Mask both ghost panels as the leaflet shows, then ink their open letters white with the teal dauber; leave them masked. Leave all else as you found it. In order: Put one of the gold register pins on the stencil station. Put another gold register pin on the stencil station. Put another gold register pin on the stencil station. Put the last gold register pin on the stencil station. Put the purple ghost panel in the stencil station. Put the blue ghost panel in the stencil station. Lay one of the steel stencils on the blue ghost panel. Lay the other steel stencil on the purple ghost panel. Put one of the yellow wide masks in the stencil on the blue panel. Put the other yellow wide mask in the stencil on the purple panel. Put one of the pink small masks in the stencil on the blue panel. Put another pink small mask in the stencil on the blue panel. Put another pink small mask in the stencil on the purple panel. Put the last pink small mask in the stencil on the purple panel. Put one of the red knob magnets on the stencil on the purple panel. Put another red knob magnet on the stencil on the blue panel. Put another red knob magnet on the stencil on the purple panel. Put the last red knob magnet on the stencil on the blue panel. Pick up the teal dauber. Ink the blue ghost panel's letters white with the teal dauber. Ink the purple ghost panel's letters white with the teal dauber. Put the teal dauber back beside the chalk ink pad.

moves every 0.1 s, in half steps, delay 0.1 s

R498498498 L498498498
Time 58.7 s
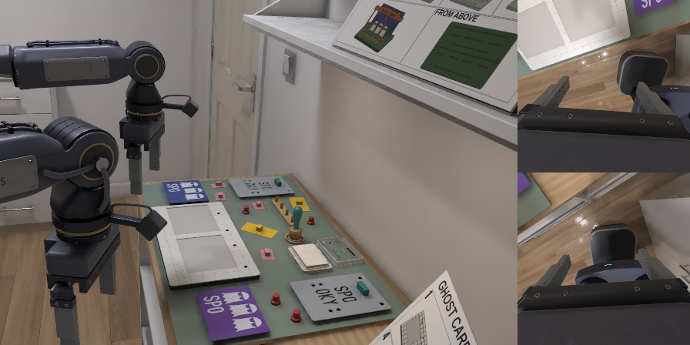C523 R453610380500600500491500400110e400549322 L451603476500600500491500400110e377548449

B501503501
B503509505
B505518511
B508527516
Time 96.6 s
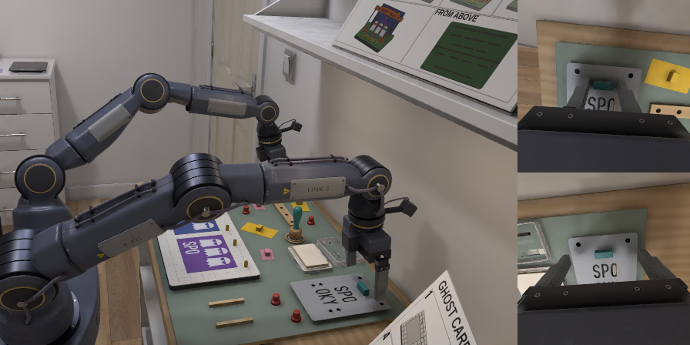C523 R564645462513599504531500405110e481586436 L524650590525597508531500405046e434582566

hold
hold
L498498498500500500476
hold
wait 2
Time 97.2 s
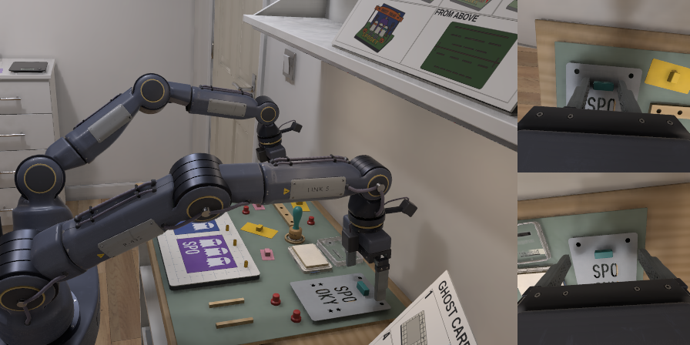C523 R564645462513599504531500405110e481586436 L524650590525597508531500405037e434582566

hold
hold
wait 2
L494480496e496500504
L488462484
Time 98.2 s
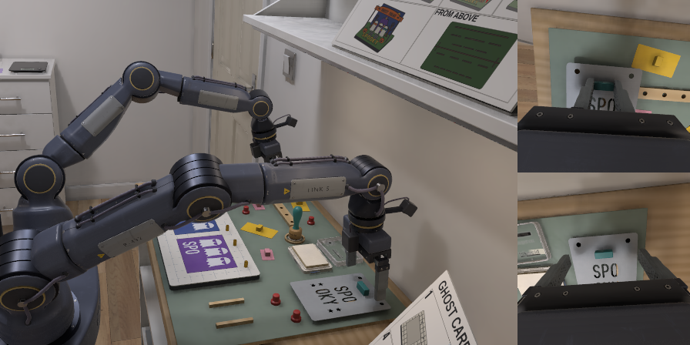C523 R564645462513599504531500405110e481586436 L516643578525596509531500405031e423569563

L437494401
L435494399
L435492399
L435492397
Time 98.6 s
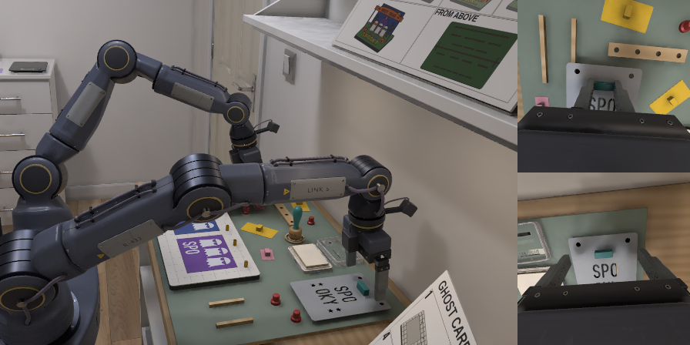C523 R564645462513599504531500405110e481586436 L503642556525596509531500405031e413558556

L437492401
L437492401
L441494410
L449500422
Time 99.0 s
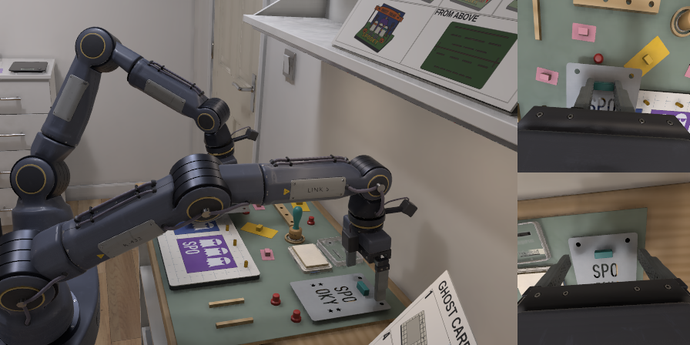C523 R564645462513599504531500405110e481586436 L491641537525596509531500405031e406553551

L464510444
L480516470
L492512490
L496502498
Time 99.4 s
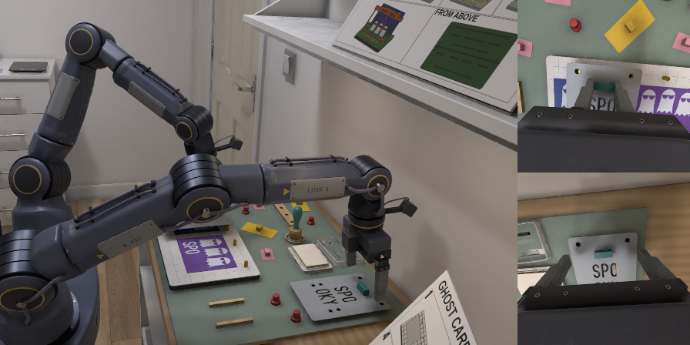C523 R564645462513599504531500405110e481586436 L483643524525597508531500405031e404551547

hold
hold
R498504500500500500460 L500502500
R498512500500500500460 L500506500
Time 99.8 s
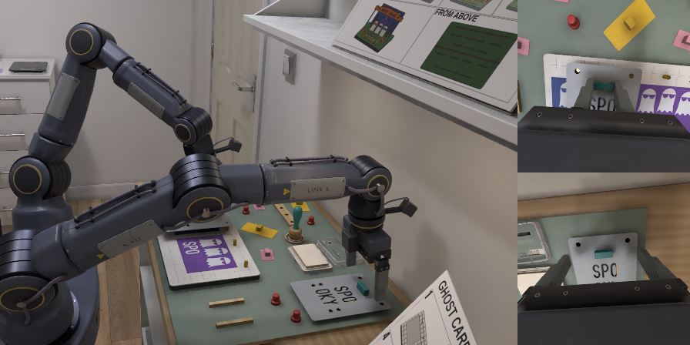C523 R564645462513599504531500405110e481586436 L483643524525597508531500405031e404551547

R496516500500500500460 L498508502
R496512500500500500460 L498508500
R496508500500500500460 L498508500
R498508500500500498469 L498508500
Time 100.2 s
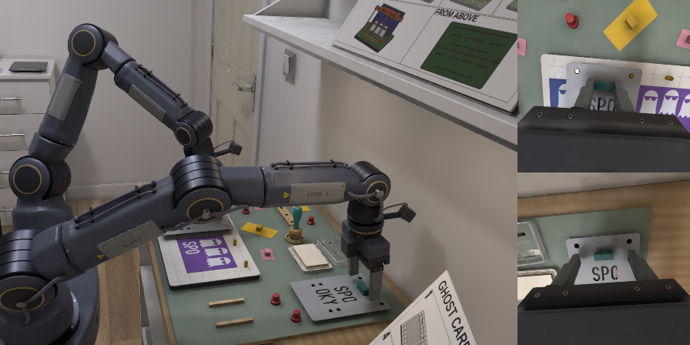C523 R563648462513599504531500405070e481587436 L483646524525597508531500405031e405551547

R498506500 L498510500
R498504500500500500500 L498510500
R498502500 L498508500
R498502500
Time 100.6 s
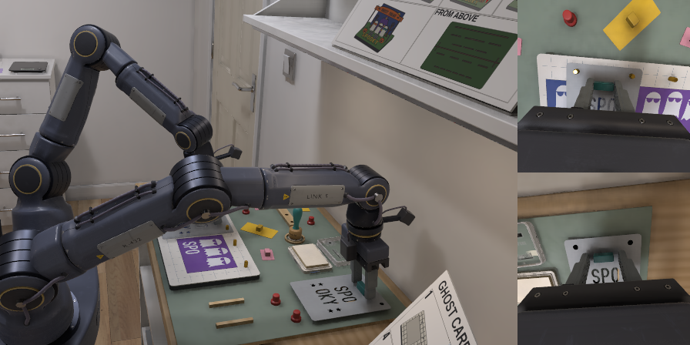C523 R564650462513599504531500405046e481587435 L483648524525597508531500405031e407552547

L498500500
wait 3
R496498500500500500476 L498500500500500500515
hold
R498498500
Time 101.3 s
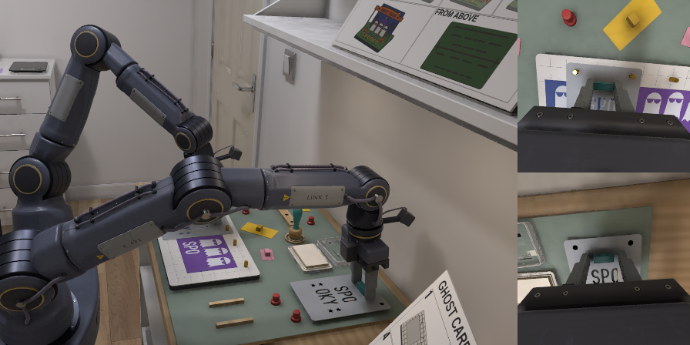C523 R563650462513599504531500405046e481587435 L483649524525597508531500405032e407552547

hold
hold
hold
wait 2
R490478504 L498474502
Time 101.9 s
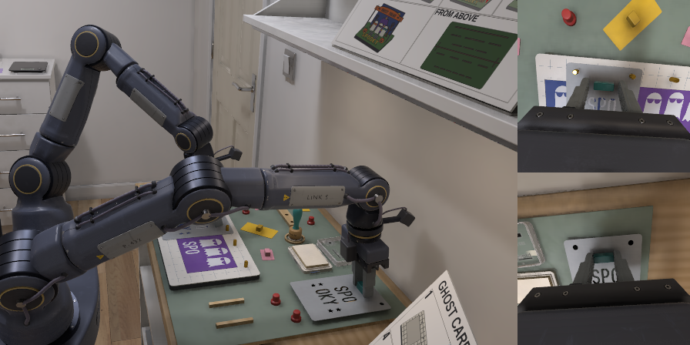C523 R564650462513599504531500405031e481587435 L483649524525597508531500405046e407552547

R476460508 L504454506
R442460520 L534460526500504498500
R408474529 L566476549500506500500
R390484537 L587490565500508500500
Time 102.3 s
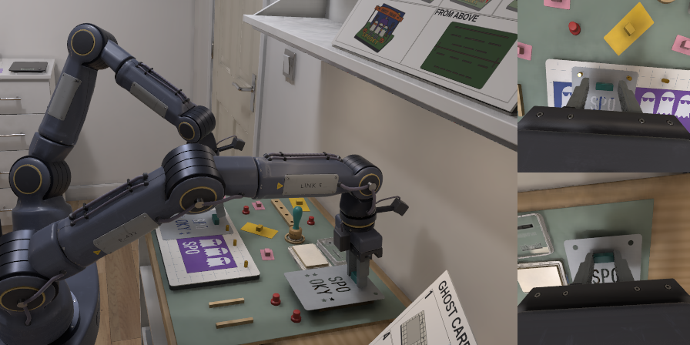C523 R558645464514599504531500405031e476579434 L486642526525596508530500404046e405552548

R382488541 L597498571500508500500e568544527
R380492541 L597500571500508500500
R378492541 L599500573500508498500
R376490541e442458484 L601500573500510498500
